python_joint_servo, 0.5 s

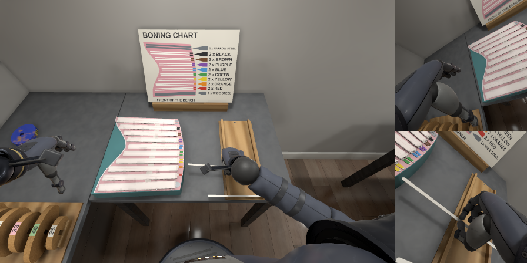R joints -3 33 -35 123 -5 -77 58, 404 -185 819, 0 2 -100, 98 -20 0, 0, tips 17 38 106, 19 55 108, 6 44 70, -10 41 62, -21 40 57. L joints 8 37 1 144 35 -107 30, 401 268 1034, 0 0 -100, -100 0 0, 96, tips 15 12 123, 21 -106 124, 4 -106 125, -13 -107 122, -28 -104 102. Torso joints 766. Base. Head -13 53. Camera 122 -16 1468, 58 -13 -80, -22 -98 0
right.servo_j([-0.044, 0.578, -0.610, 2.141, -0.084, -1.352, 1.009])
right.gripper.move(0.000)
right.move_thumb(0.017, 0.038, 0.106)
right.move_index(0.019, 0.055, 0.108)
right.move_middle(0.006, 0.044, 0.070)
right.move_ring(-0.010, 0.041, 0.062)
right.move_little(-0.021, 0.040, 0.057)
left.servo_j([0.147, 0.653, 0.018, 2.511, 0.603, -1.863, 0.528])
left.gripper.move(0.096)
left.move_thumb(0.015, 0.012, 0.123)
left.move_index(0.021, -0.106, 0.124)
left.move_middle(0.004, -0.106, 0.125)
left.move_ring(-0.013, -0.107, 0.122)
left.move_little(-0.028, -0.104, 0.102)
torso.move(0.766)
base.move(0.000, 0.000, 0.000)
head.move(-0.219, 0.932)

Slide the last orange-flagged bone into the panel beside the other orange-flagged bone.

right.servo_j([-0.008, 0.564, -0.661, 2.113, -0.080, -1.323, 0.938])
right.move_thumb(0.017, 0.039, 0.105)
right.move_index(0.018, 0.054, 0.108)
right.move_middle(0.006, 0.043, 0.071)
left.servo_j([0.146, 0.653, 0.020, 2.511, 0.604, -1.863, 0.527])
head.move(-0.217, 0.931)
